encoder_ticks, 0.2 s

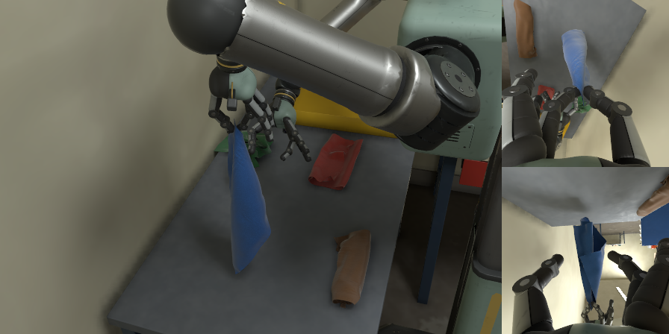R joints 67 61 -104 104 -18 29 -46, 457 -103 191, 1 89 -46, -100 1 -1, 69, tips 0 -44 145, 23 102 129, 0 43 147, -23 102 129. L joints 127 31 -110 124 -69 19 19, 453 102 402, 12 -5 -99, 95 28 10, 0, tips 0 5 144, 23 -78 145, 0 -7 148, -23 -78 145. Torso joints 872. Base. Camera 60 932 998, 32 -73 -61, -94 -35 -7
2808,2737,870,3232,1845,2381,1522,69,0,-44,145,23,102,129,0,43,147,-23,102,129,3493,2398,796,3454,1259,2266,2260,0,0,5,144,23,-78,145,0,-7,148,-23,-78,145,872,0,0,2048

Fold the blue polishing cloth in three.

2807,2736,870,3230,1845,2381,1521,70,0,-45,145,23,102,129,0,43,147,-23,103,129,3517,2375,799,3480,1245,2238,2262,0,0,-13,134,23,-78,145,0,26,129,-23,-78,145,872,0,0,2048
